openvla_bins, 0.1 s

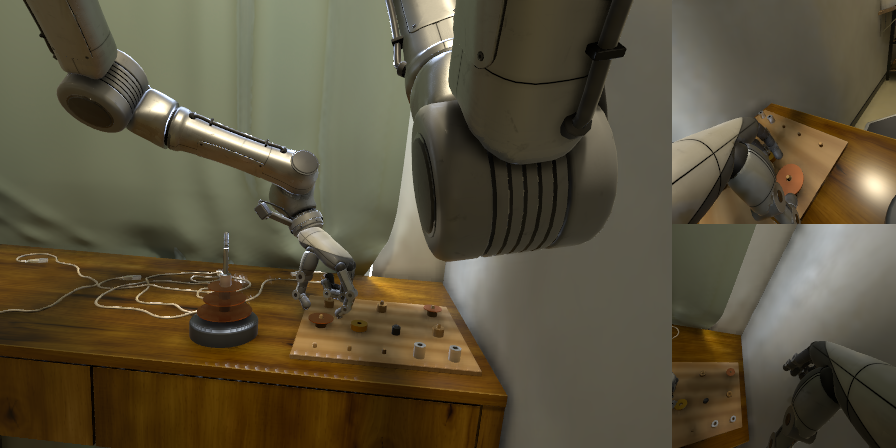R 183 -138 551, -7 98 18, 69 -8 72, 104, tips 9 -10 133, 25 112 135, 7 113 135, -11 113 131. L -25 153 734, -13 99 2, -88 -12 46, 33, tips 14 -16 125, 16 -85 126, 7 -47 80, -11 -44 71. Camera 323, 7 -98 -18

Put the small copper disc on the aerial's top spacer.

128 128 128 128 128 128 255 128 128 128 128 128 128 128 128 128 128 128 128 128 131 128 128 128 128 82 128 128 128 128 128 128 128 128 128 128 128 128
